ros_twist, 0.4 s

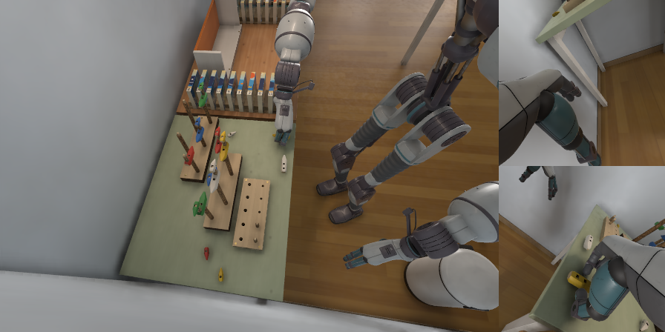R 399 -132 766, 14 0 -99, 39 92 6, 18, tips 24 31 133, 26 84 135, 9 54 92. L 249 382 652, 0 0 -100, -100 0 0, 119, tips 21 14 152, 30 -130 154, 6 -130 154. Base. Camera 622 402 1627, -6 -46 -89, -96 28 -8

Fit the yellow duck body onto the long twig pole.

right_twist: {linear: {x: 0.000, y: -0.002, z: -0.009}, angular: {x: 0.00, y: 0.00, z: 0.00}}
right_gripper: {position: 0.010}
right_thumb: {thumb_x: 0.000, thumb_y: 0.010, thumb_z: 0.000}
right_index: {index_x: 0.003, index_y: -0.015, index_z: 0.000}
right_middle: {middle_x: 0.000, middle_y: 0.000, middle_z: 0.000}
left_twist: {linear: {x: 0.000, y: 0.000, z: 0.000}, angular: {x: 0.00, y: 0.00, z: 0.00}}
left_gripper: {position: 0.119}
left_thumb: {thumb_x: 0.000, thumb_y: 0.000, thumb_z: 0.000}
left_index: {index_x: 0.000, index_y: 0.000, index_z: 0.000}
left_middle: {middle_x: 0.000, middle_y: 0.000, middle_z: 0.000}
cmd_vel: {linear: {x: 0.000, y: 0.000}, angular: {z: 0.000}}
